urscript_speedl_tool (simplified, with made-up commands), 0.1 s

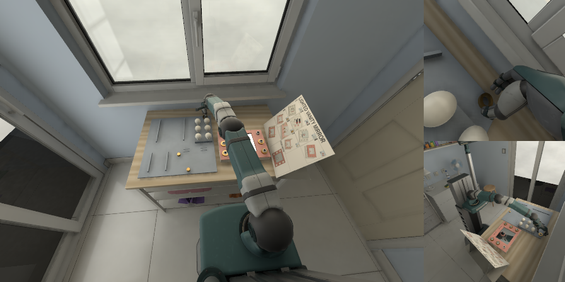R -52 728 825, 0 100 0, -25 0 97, 43, tips 15 18 124, 22 76 125, 4 75 125. Base. Head -5 52. Camera 1528, 0 79 62, 100 0 0

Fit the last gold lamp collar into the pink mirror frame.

speedl(in_tool([-0.001, 0.002, 0.038, 0.00, 0.00, 0.00]), a=5)
rq_move(164)
set_thumb([0.001, 0.016, 0.000])
set_index([0.000, -0.032, -0.004])
set_middle([0.000, -0.024, 0.000])
set_base([0.000, 0.000, 0.00])
set_head([0.00, 0.00])
